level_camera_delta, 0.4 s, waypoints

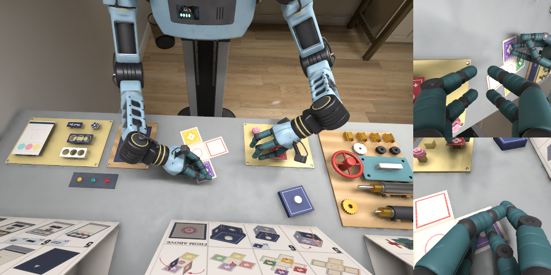R -12 610 241, 81 59 -3, -4 0 -100, 0, tips 19 23 123, 19 32 139, -19 10 139, -19 -9 140. L 159 571 283, -64 76 -10, -75 -65 -9, 12, tips 19 14 131, 19 -14 131, -19 -14 130, -19 14 130. Base. Camera 1445, 0 87 50, 100 0 0

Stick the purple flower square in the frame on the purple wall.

R504496503500499500500t500505495i500489500m500501500r500498500 L599510517501519493503t500501500i500499501m500497501r500502501 B500500500
